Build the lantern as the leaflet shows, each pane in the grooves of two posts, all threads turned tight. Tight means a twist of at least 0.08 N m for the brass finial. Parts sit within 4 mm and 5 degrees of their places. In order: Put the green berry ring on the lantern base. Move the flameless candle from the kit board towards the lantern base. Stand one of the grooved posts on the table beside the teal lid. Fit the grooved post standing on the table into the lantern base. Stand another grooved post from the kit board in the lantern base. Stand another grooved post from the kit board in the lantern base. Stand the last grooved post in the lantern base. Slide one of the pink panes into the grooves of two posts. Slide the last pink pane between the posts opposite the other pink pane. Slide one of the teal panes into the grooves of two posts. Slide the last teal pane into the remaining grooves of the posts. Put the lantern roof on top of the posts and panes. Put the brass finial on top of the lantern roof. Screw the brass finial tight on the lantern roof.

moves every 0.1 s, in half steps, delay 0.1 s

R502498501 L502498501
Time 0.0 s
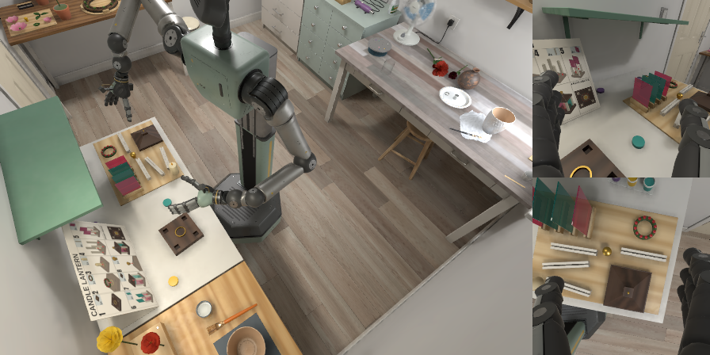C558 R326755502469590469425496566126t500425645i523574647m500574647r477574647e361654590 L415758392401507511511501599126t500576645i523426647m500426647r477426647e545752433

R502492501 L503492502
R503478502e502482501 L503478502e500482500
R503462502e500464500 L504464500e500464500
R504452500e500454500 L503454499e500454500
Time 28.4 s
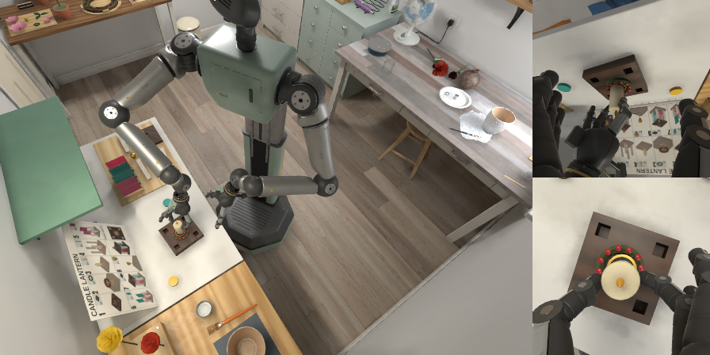C558 R406799378480590462411499545037t500471645i523578645m500526647r477580645e365688436 L450783387451586483525496403126t500576645i523426647m500426647r477426647e562736396

R489440564499524483500t500493500i500508496m500508500r500507496 L521498501
R474444585500540474500t500493500i500514492r500513492 L515500502
R463452604501554468500t500496500i500517490m500505500r500517489 L510500504
R460462612501564468500i500513491r500513491
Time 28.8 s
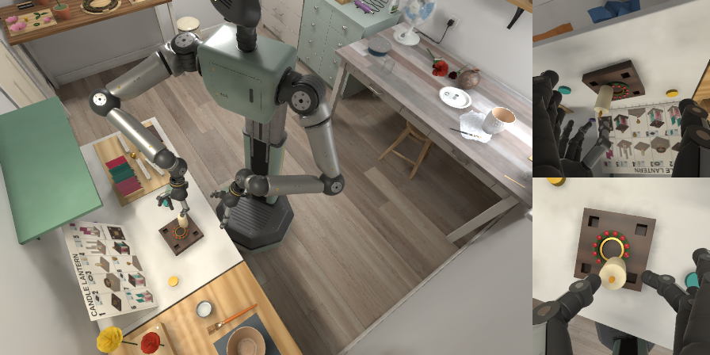C558 R403787394486593465424512564049t500466645i523587641m500532647r477588640e352683452 L454783387451586483525496403126t500576645i523426647m500426647r477426647e566734397

R460474612499568471500i500512491r500511492e451484611
R462486608498572476500r500507494
R465494603498574480500i500506495
R466504601499576483500
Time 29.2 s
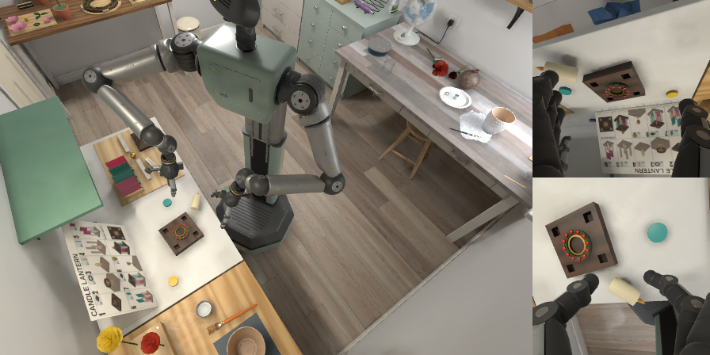C558 R394782420488595471477526594050t500465645i523601630m500533647r477600631e343681476 L454783387451586483525496403126t500576645i523426647m500426647r477426647e566734397

R466514599499574486500
R464524597499574486500r500502498
R463534595499576483500
R463542592499572478500r500505496
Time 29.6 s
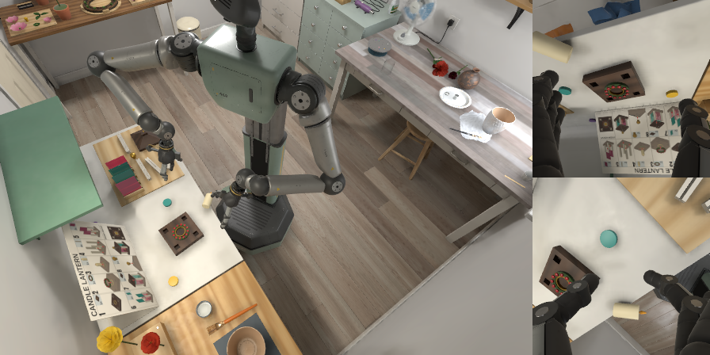C558 R387786439485596476527527592050t500465645i523602629m500533647r477597634e342681499 L454783387451586483525496403126t500576645i523426647m500426647r477426647e566734397

R460550593502570473500
R459556587504564467500
R460562581503556464500
R466562568503546469500r500502498
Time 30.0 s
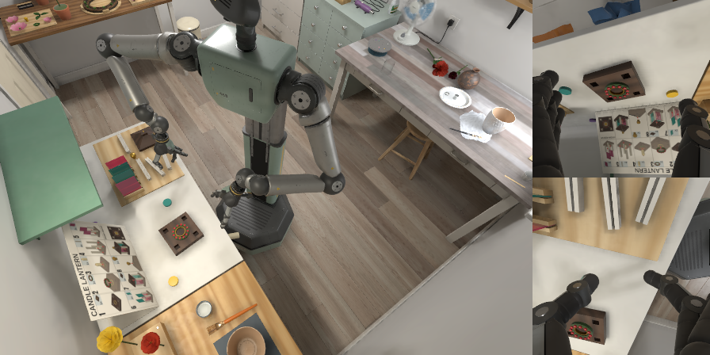C558 R378798459496598483574514566050t500465645i523602629m500533647r477601631e346676519 L454783387451586483525496403126t500576645i523426647m500426647r477426647e566734397

R475556553503534476500
R485540533502522485500
R494524517502510492500r500502498
R500510507502504497500
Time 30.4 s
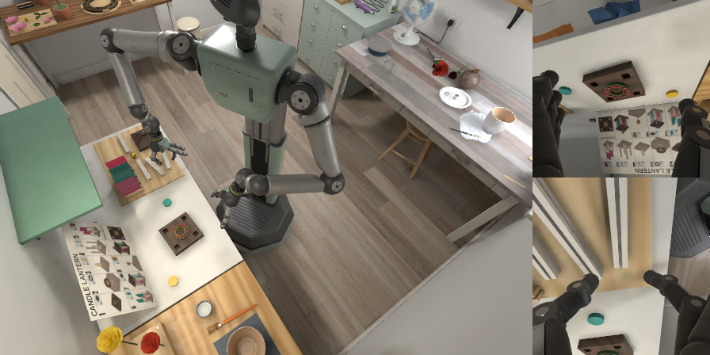C558 R373809469508598484588501548050t500465645i523602629m500533647r477601631e346677521 L454783387451586483525496403126t500576645i523426647m500426647r477426647e566734396

Rr500503497
hold
hold
hold
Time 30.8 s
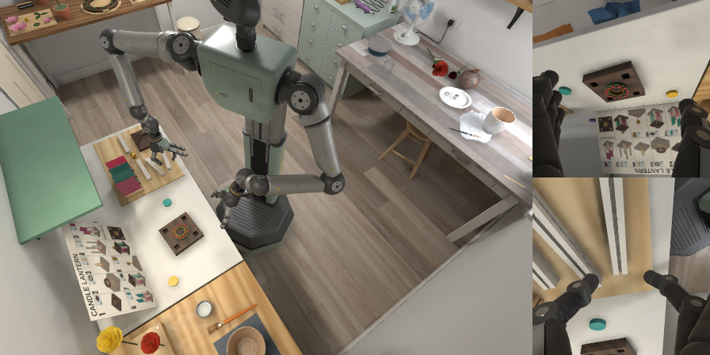C558 R373810469508598485588500547050t500465645i523602629m500533647r477601631e346677521 L454783387451586483525496403126t500576645i523426647m500426647r477426647e566734397

hold
hold
hold
hold
